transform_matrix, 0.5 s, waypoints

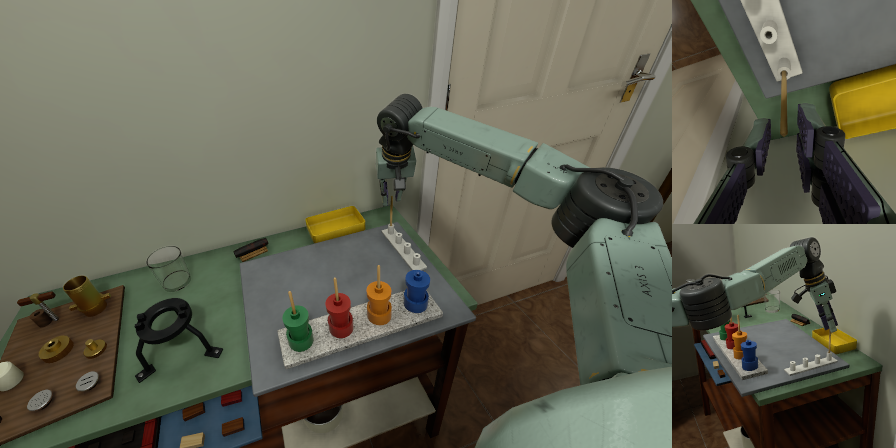R 901 98 145, 34 0 -94, 0 100 0, 22. Base. Camera 184 201 596, 80 6 -60, 1 -100 -8
matrix: -0.940 0.001 0.342 0.901 0.001 1.000 -0.001 0.098 -0.342 0.000 -0.940 0.145; gripper: 0.022
base: 0.000 0.000 0.000

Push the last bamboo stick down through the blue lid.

matrix: -0.939 0.000 0.343 0.901 0.000 1.000 0.000 0.099 -0.343 0.000 -0.939 0.116
